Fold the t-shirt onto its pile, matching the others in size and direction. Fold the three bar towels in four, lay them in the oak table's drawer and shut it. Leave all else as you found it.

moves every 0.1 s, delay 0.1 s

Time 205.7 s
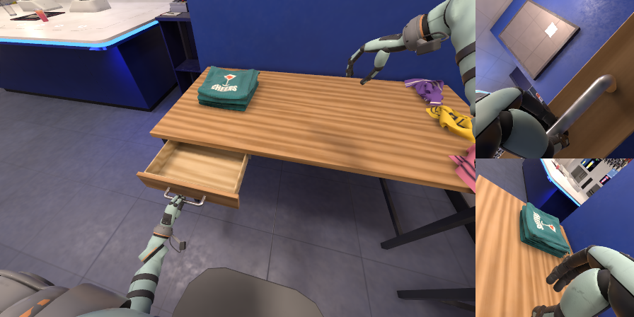C550 R581554365492599511442486580030t513518605i518560605m504560605e595545276 L440650321523542588490591460000t513466602i517460603m504460601e435620209 E515542

L499495493e491497495
L498495492e493497494
L498495491e494497494
L498495490e493496493
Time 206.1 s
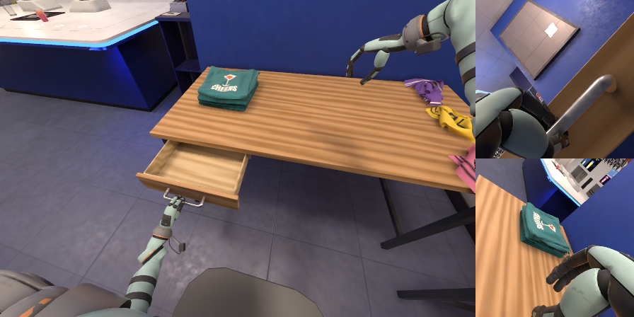C550 R581555365492599511442486580030t513518605i518560605m504560605e595545276 L439650319523542588490591460000t513466602i517459603m504460601e432619208 E515542

L498495490e493496493
L498495489e493496492
L498495489e493496492
L498495488e494495492
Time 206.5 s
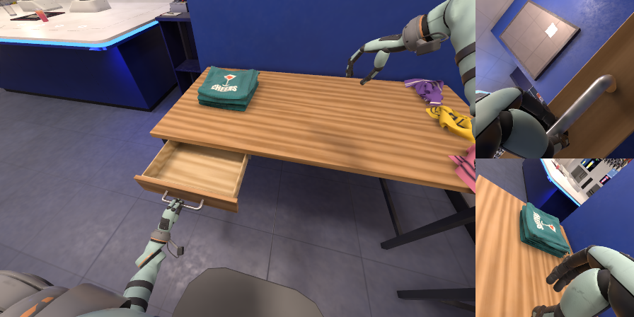C550 R581555365492599511442486580030t513518605i518560605m504560605e596545276 L438650316523542588490591460000t513466602i517460603m504460601e430617205 E515542

L498495488e494495492
L498495488e493495492
L498495488e493495492
L498495488e493495492
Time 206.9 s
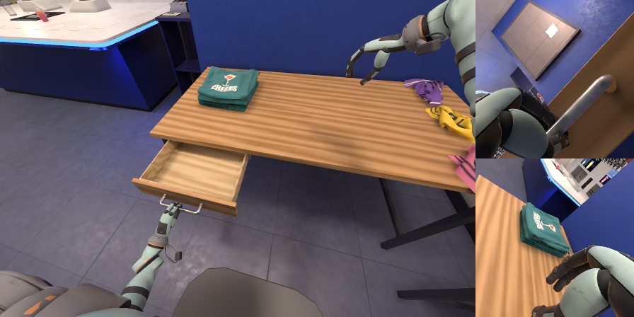C550 R582555365492599511442486580030t513518605i518560605m504560605e596545277 L437650312523542588490591459000t513466602i517460603m504460601e427615202 E515542

L498495488e493494492
L498495488e494494492
L498495488e494494492
L498495488e493494492
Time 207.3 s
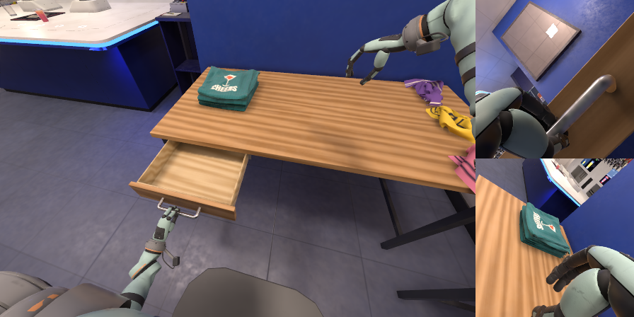C550 R582555365492599511442486580030t513518605i518560605m504560605e596545277 L436650308523542588490591460000t513466602i517460603m504460601e425614199 E515542

L498495488e493494492
L498495489e494495493
L498495489e494495494
L498495490e493494494
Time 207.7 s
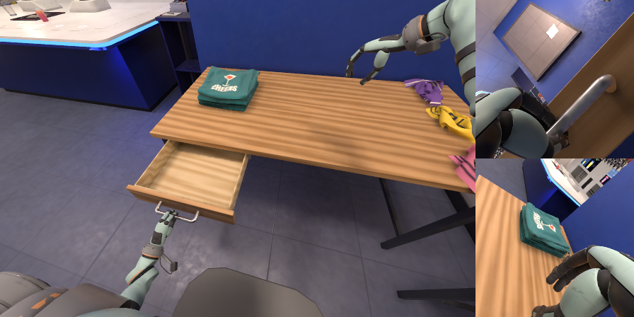C550 R582554365492599511442486580030t513518605i518560605m504560605e596545277 L435650304523542588490591459000t513466602i517460603m504460601e422612197 E515542

L499495491e493495495
L499495491e493495495
L499495492e494495496
hold
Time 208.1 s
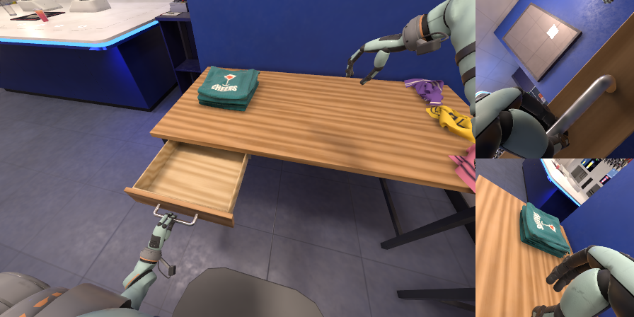C550 R582554365492599511442486580030t513518605i518560605m504560605e596545277 L435650302523542588490591460000t513466602i517460603m504460601e420610196 E515542

hold
hold
L500496498t502482492i500510495m500502499
L500498499t500501500i500501500m500501500e495499502
Li500499500m500499500e495499502
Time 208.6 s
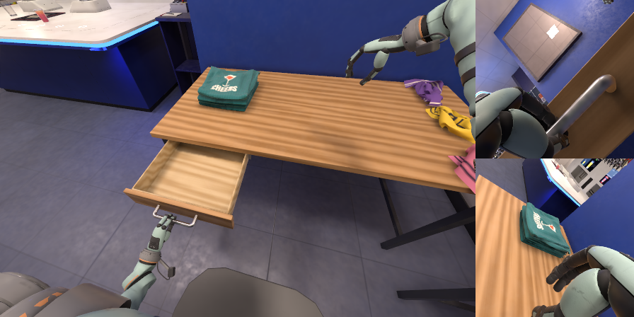C550 R582555365492599511442486580030t513518605i518560605m504560605e595545277 L434650302523541588490591460000t513466602i515459603m504460601e419610196 E515542

Lt501501500i502498500m500498500
Lt501500499i501498500m500497500
Lt500501499i501497500m500496500
Lt500503499i500496500m500496500
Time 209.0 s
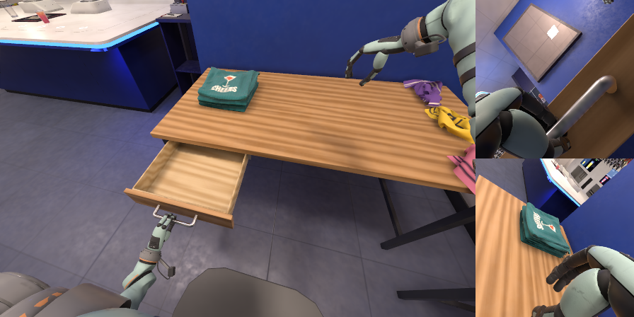C550 R582555365492599511442486580030t513518605i518560605m504560605e595545277 L434650302523542588490591460000t513469603i517457603m504458601e418610197 E515542

L500499499t500503500i500497500
Li500497501m500497501
Lt500504502i500493502m500492503
Lt500505502i501492502m500491503
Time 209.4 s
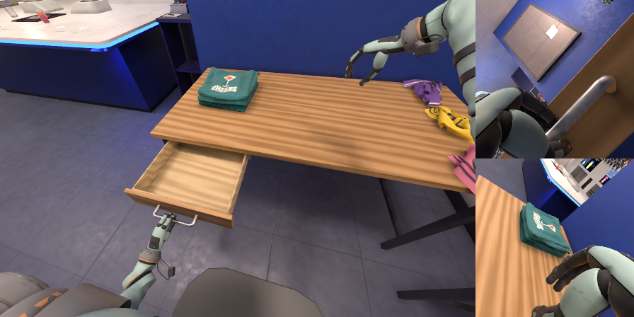C550 R582555365492599511442486580030t513518605i518560605m504560605e595545278 L434650302523542588489591459007t513472602i517452604m504453602e418610197 E515542

Lt500505502i501492502m500492503
Lm500495502
Li500497500
Lt500501500m500498500
Lt500502500i500498500m500498500
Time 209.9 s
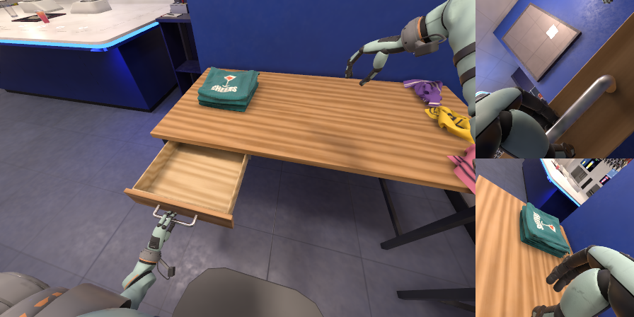C550 R582555365492599511442486580030t513518605i518560605m504560605e595545278 L434650302523542588489591459021t513477604i518444605m504444605e418610197 E515542

Lt500504500i500496500m500496500
hold
hold
Lt500502500i500498500m500498500
Lt500503500i500497500m500497500
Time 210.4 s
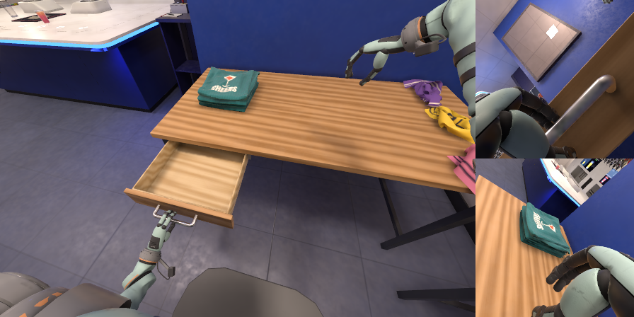C550 R582555365492599511442486580030t513518605i518560605m504560605e595545278 L434650302523542588489591459029t512481604i518440605m504440605e418610197 E515542

hold
hold
L500498498t500503500i500498500m500498500
L498497491499500500500i500498500e494495494
L496494482i500498500m500498500e489489488
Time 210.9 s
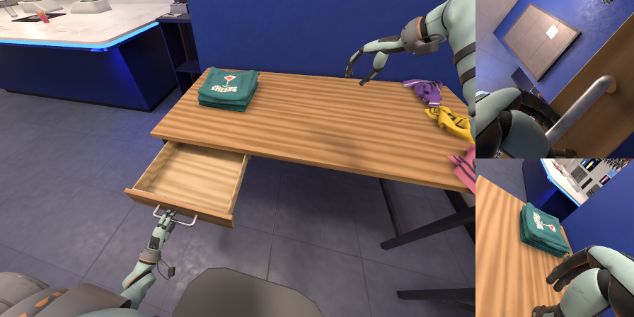C550 R582555365492599511442486580030t513518605i518560605m504560605e595545277 L434650301523542588489591459034t512484604i518437605m504437605e417609196 E515542

L494491477499500500500t500503500i500497500m500497500e490485483
L493487477498500501500e493483482
L493484481497501501500t500504500i500497500m500497500e493481482
L493481485496502501500t500502500
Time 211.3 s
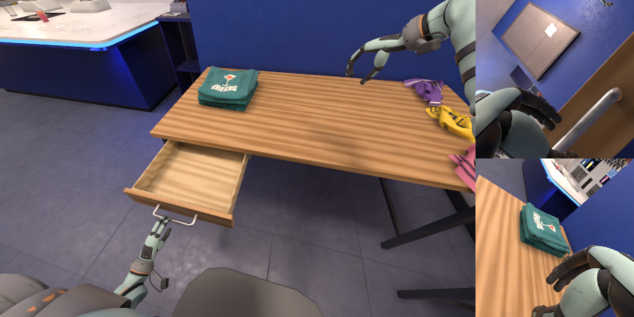C550 R582554365492599511442486580030t513518605i518560605m504560605e595545277 L432646292523546586488589456040t512487604i518434605m504434605e414601187 E515542

L493478489493503502500t500502500i500498500m500498500
L494474493492503503500
L494471495492504503500i500499500
L494470497492504502500t501501500i500499500m500499500
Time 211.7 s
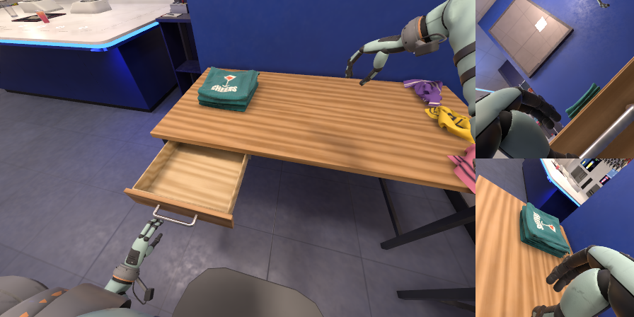C550 R582555365492599511442486580030t513518605i518560605m504560605e595545278 L429636288524556579483583447044t512489604i518432605m504432605e406589181 E515542

L495472499493503502500
L496477500495502502500
L498486500
hold
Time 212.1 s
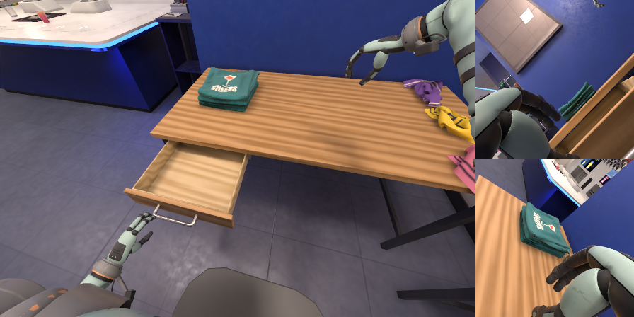C550 R582555365492599511442486580030t513518605i518560605m504560605e595545278 L427626288525564572478576439045t513489604i518432605m504432605e399581180 E515542

hold
L500498499500500500500
hold
hold
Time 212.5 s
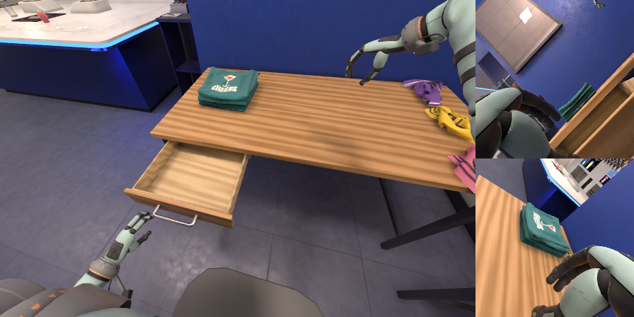C550 R582555365492599511442486580030t513518605i518560605m504560605e595545278 L427626288526564572478576439045t513490604i518432605m504432605e399581180 E515542

L500499500
L500500503500500499500
L502501510499501498500
L505503520497502497500e486512520
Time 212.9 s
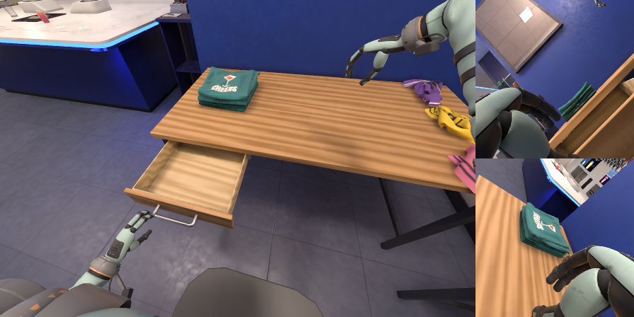C550 R582555365492599511442486580030t513518605i518560605m504560605e595545278 L427626290527564572479576439045t513490604i518432605m504432605e398582182 E515542

L508505530494502496500e480516532
L513505540492504496500e476519543
L518503547490506496500e474520555
L522500551487507497500
